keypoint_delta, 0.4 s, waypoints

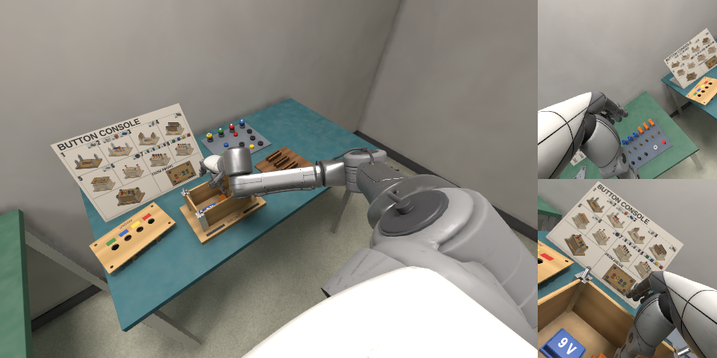R -204 614 553, -15 98 10, -70 -18 69, 103, tips 9 -9 133, 24 108 136, 7 112 135, -12 113 131. L -610 133 -159, 0 100 0, 62 0 -79, 104, tips 9 10 133, 25 -112 135, 7 -113 135, -11 -113 131. Base. Head -38 47. Camera 1513, 0 73 68, 100 0 0

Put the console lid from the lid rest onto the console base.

R496459496486496513514503485t502513500i500493500m500488500r500485500 L502499497500501501500500501 B500500500 E501500
